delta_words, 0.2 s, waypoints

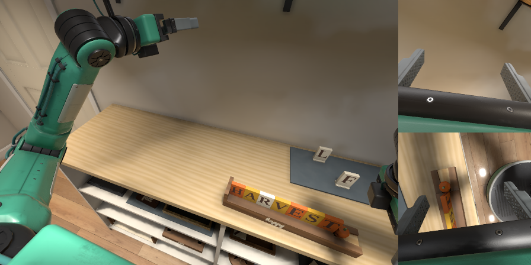R 373 375 141, 28 95 -13, -41 0 -91, 108. L -57 101 496, 66 7 75, 73 -32 -61, 110. Base. Camera 595, 0 66 75, 100 0 0

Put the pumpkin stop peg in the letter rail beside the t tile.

R left 1 up 2 near 3 tipaway 0 L away 1 B500500500
